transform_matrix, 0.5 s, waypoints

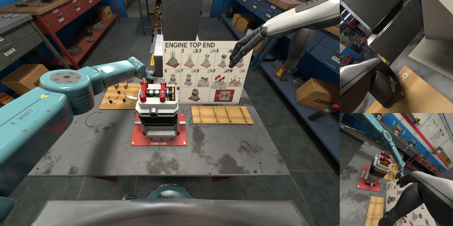R 431 -216 329, 0 0 -100, 50 87 0, 96, tips 16 -12 123, 21 105 124, 4 106 126. L 737 120 4, 0 0 -100, -99 17 0, 3, tips 18 -33 107, 18 -58 108, 7 -44 67. Base. Head 0 55. Camera 180 0 496, 57 0 -82, 0 -100 0
right matrix: -0.865 0.501 -0.001 0.431 0.501 0.865 -0.001 -0.216 0.000 -0.001 -1.000 0.329; gripper: 0.096; thumb: 0.016 -0.012 0.123; index: 0.021 0.105 0.124; middle: 0.004 0.106 0.126
left matrix: -0.167 -0.986 -0.003 0.737 -0.986 0.167 -0.003 0.120 0.003 0.003 -1.000 0.004; gripper: 0.003; thumb: 0.018 -0.033 0.107; index: 0.018 -0.058 0.108; middle: 0.007 -0.044 0.067
base: 0.000 0.000 0.000
head: 0.001 0.959

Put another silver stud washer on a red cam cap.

right matrix: -0.865 0.502 -0.001 0.431 0.502 0.865 -0.001 -0.216 0.001 -0.001 -1.000 0.329; thumb: 0.016 -0.013 0.123; index: 0.021 0.106 0.124; middle: 0.004 0.107 0.126
left matrix: -0.210 -0.978 -0.005 0.729 -0.978 0.210 -0.002 0.119 0.003 0.004 -1.000 0.026; gripper: 0.000; thumb: 0.018 -0.037 0.104; index: 0.019 -0.054 0.106; middle: 0.007 -0.044 0.065
head: -0.001 0.960
